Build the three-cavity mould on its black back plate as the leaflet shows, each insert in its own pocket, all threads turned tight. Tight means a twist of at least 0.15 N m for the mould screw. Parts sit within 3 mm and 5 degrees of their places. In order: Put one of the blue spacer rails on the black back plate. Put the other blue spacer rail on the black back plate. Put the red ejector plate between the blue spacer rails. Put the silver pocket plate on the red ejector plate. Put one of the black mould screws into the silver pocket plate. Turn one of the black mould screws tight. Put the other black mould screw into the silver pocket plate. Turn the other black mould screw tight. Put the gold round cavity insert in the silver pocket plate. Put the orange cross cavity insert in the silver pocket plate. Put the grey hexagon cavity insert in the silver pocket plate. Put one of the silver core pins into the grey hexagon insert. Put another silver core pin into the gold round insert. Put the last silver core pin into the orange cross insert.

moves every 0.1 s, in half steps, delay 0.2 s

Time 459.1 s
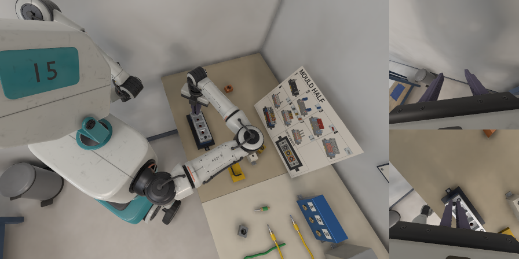C565 R505704367500600500589500455011e546642305 L407677377439569539568520570067e395584376

R501500502500502500500
R501500502500504500500
hold
hold
R501500502502502499500
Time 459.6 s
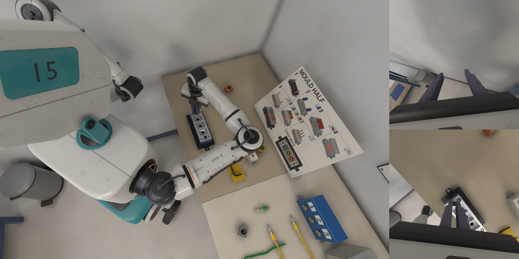C565 R505704367500600500589500453011e546642305 L407677377439569539568520570067e395584376

hold
R501500502500502500500
R501500502500504500500
hold
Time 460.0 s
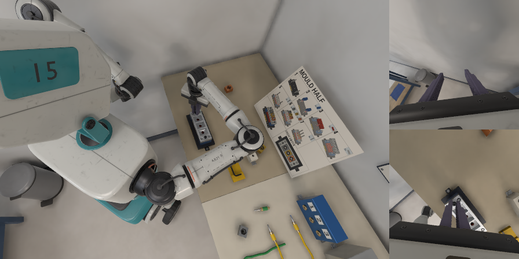C565 R505704367500600500588500453011e546642305 L407677377439569539568520570067e395584376

hold
R501500502502502499500
hold
R501500502500504500500
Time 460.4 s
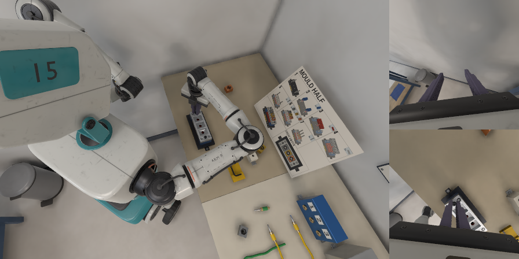C565 R505704367500600500587500451011e546642305 L407677377439569539568520570067e395584376

hold
hold
R501500502502502499500
hold
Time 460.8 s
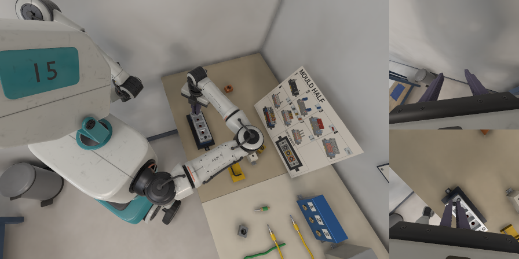C565 R505704367500600500586500450011e546642305 L407677377439569539568520570067e395584376

R501500502500502500500
R501500502500504500500
hold
hold
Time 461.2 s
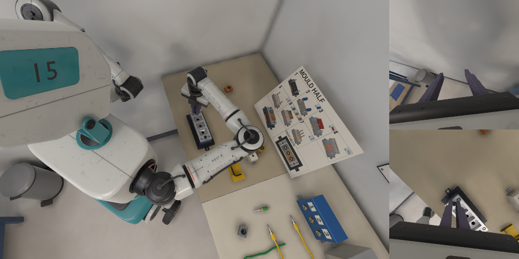C565 R505704367500600500586500449011e546642305 L407677377439569539568520570067e395584376

R501500502500502500500
hold
R501500502502502499500
R501500502502504499500
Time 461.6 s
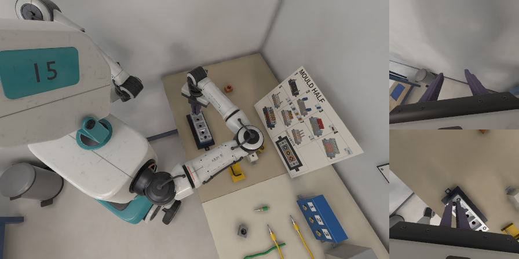C565 R505704367500600500585500447011e546642305 L407677377439569539568520570067e395584376

hold
hold
R501500502500502500500
R501500502500504500500
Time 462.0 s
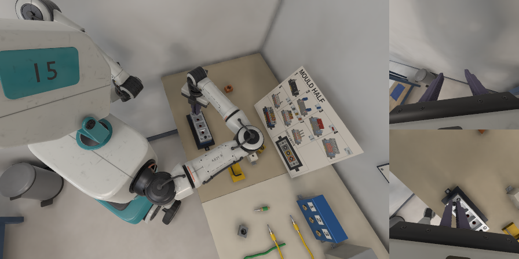C565 R505704367500600500584500446011e546642305 L407677377439569539568520570067e395584376

hold
hold
hold
hold
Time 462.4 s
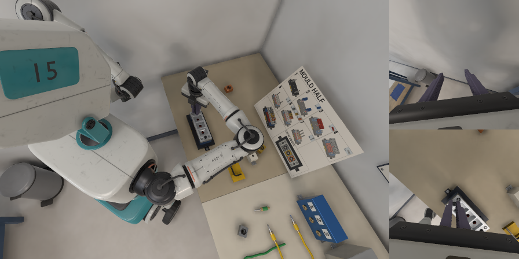C565 R505704367500600500583500445011e546642305 L407677377439569539568520570067e395584376

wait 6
R501500502500502500500
hold
hold
R501500502502502499500
